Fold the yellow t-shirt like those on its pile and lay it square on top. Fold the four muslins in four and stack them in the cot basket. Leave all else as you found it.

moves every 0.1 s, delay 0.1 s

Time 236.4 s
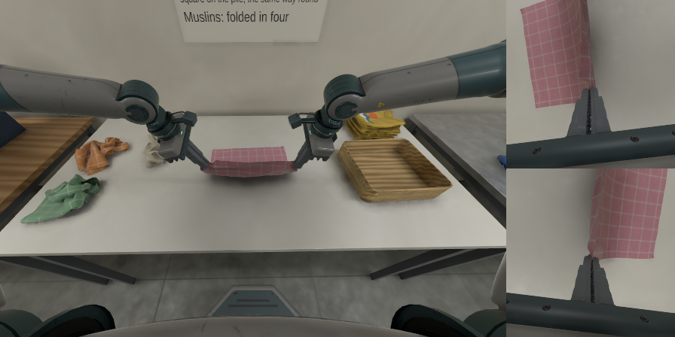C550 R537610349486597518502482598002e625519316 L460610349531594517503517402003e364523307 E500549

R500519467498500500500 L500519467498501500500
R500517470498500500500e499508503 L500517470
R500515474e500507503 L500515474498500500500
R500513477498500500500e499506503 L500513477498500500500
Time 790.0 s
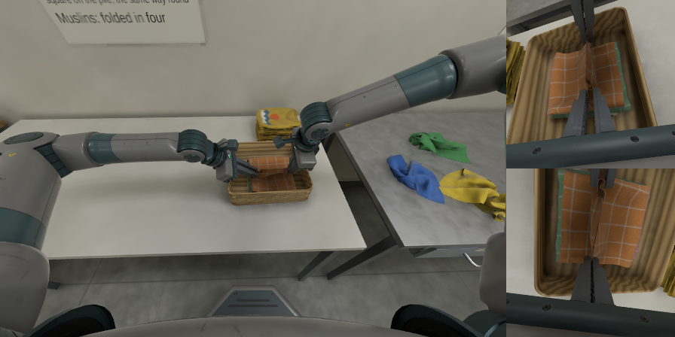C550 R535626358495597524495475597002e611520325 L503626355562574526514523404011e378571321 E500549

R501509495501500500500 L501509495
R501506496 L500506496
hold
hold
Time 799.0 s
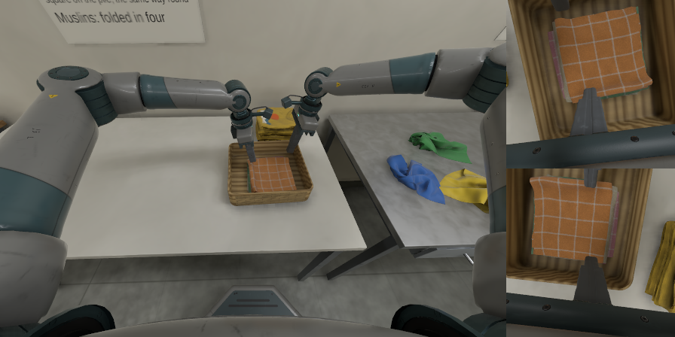C550 R536619379483599499494500600000e611529327 L500625372518598501505500400000e410543339 E500549

R513471470 L501502448e491497497
R511472473 L502505451e495497498
R509476478 L502508460499500500500
R507480484 L501511472
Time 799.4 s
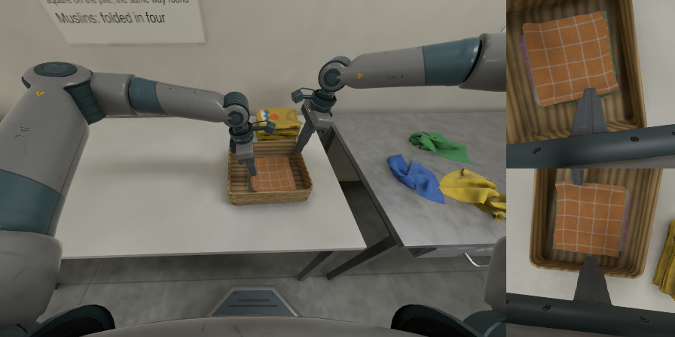C550 R541608369483599500494499600000e619522321 L501626353518598502505501400000e407541338 E500549

R505487490 L500512484
R502492495 L500513492
L500514497
L500515498
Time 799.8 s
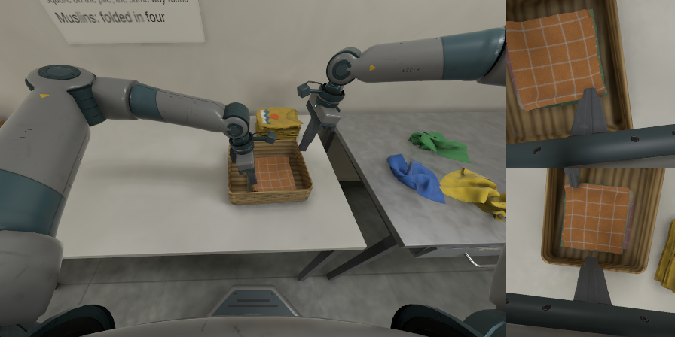C550 R543604365483599499494500600000e622519317 L501630348517598501506500400000e407543338 E500549

R500498499 L499515499
L499514499
L499512499
R499499499 L500510499
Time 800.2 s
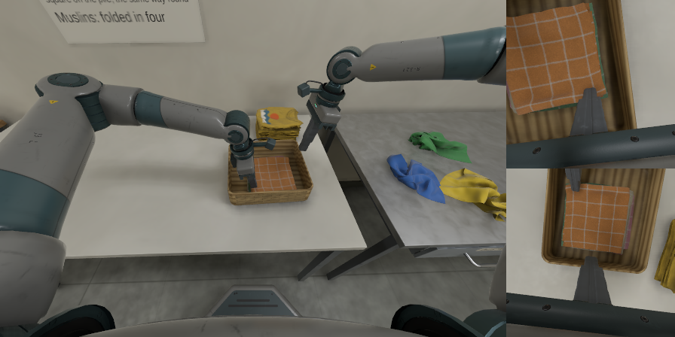C550 R543604365483599499494500600000e622519317 L501634347517598501506500400000e407546338 E500549

L500506499
hold
L499497499
L499493499
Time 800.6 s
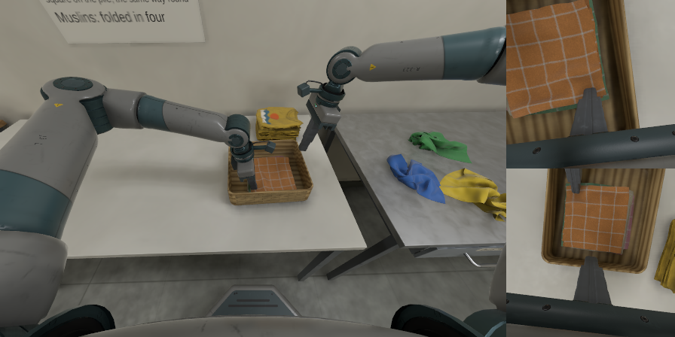C550 R543604365483599499494500600000e622519317 L501637347517598501506500400000e408548338 E500549

L499486499
L500480499
R499499498 L500474499
R498498497 L500471499e497481498
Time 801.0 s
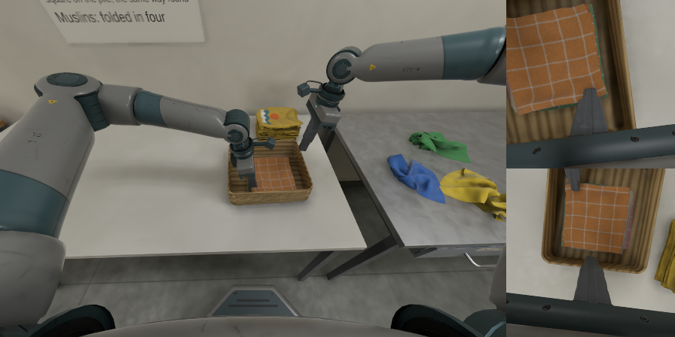C550 R543604365483599499494500600000e622519317 L501632347518598501506500400000e407546338 E500549

R497498496499500499500 L499466499499500497500
R497497494498500498500 L499463500498500493500
R496497492497500497500 L497460501497500490500
R495496490497500496500 L496460502496500488500
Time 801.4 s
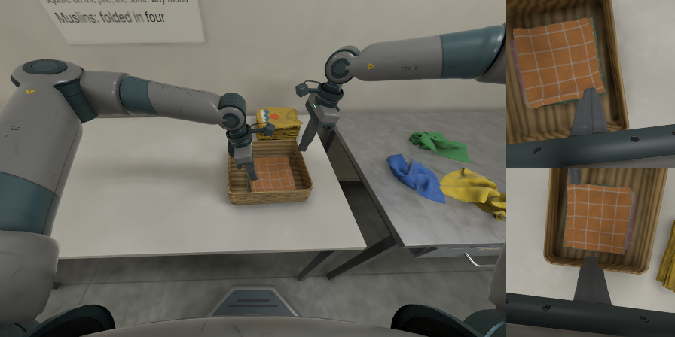C550 R542603364484599498494502600000e621519318 L501621348522598500506499400000e404540337 E500549

R495495487497500496500e489491505 L495460504496501487500
R496495485497500496500 L495462505496501487500
R496496486 L495469505497501489500
R497498489498499498500 L496477503498500492500
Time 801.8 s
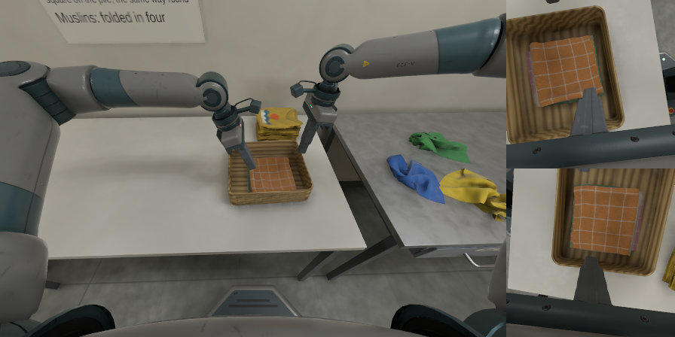C550 R541602361488599495494505600000e619516319 L500610349534594496504494400000e394539332 E500549

R498498494 L498487502
R499498497499500499500
hold
hold
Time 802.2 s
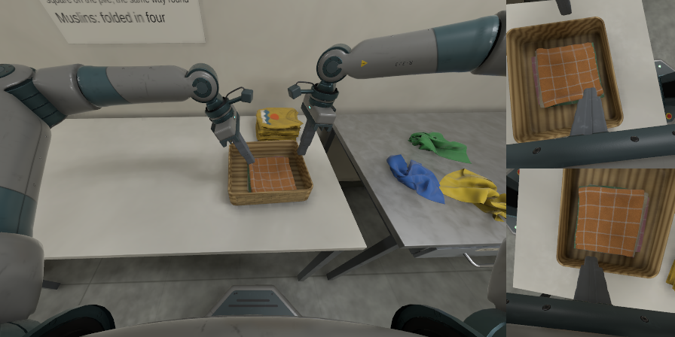C550 R540602358490599493494507600000e617515319 L499604350541591494504492400000e390540330 E500549

hold
R501496497500500500510 L496496497500500501510
R503492495501500500531 L491492496500500502531
R505484490 L483485493501501504500e493485494
R508478487502501499523 L477479490502501506523
